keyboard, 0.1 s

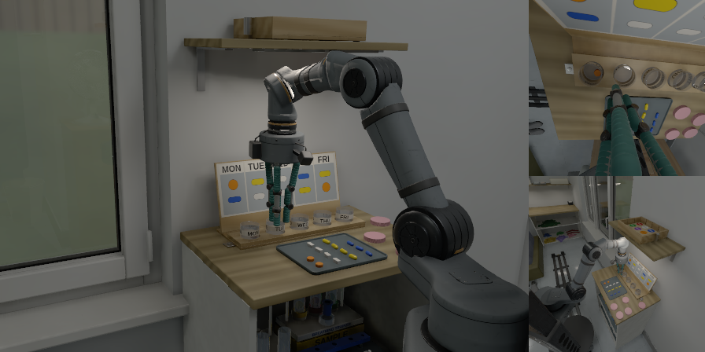R 41 389 1137, -1 100 1, 23 -1 97, 21. Base. Camera 1253, 1 25 97, 100 -2 0

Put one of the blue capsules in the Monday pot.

> d24 f1 s1 q2
